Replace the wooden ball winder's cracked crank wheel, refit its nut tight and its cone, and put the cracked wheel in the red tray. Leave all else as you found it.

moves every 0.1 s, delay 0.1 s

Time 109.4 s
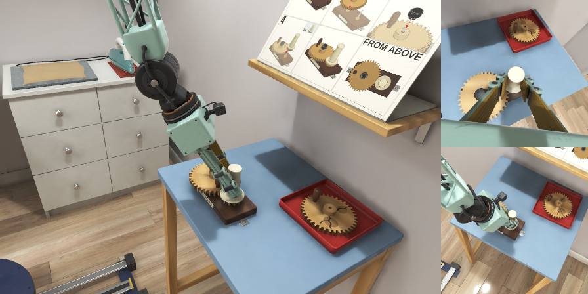C532 R516627405553585501501500400033e427446403

hold
hold
hold
R499499500500500500504
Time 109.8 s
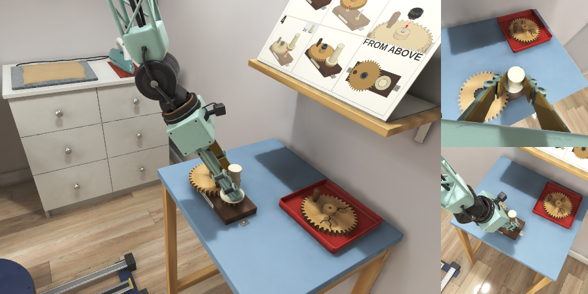C532 R516628405553585501501500400050e427447403

R495492500
R490483500500500500509
R483472499
R478465499500500501511
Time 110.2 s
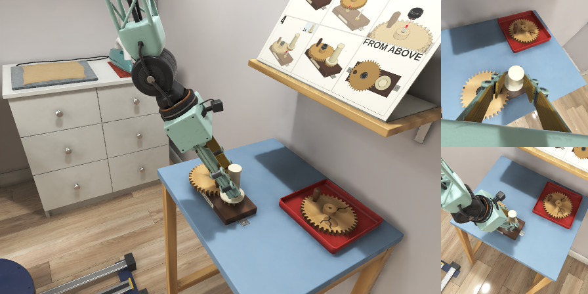C532 R514624405554584501501500400062e424443403

R475459500
R474457500500500501513
R476459500
R480462500500500501508
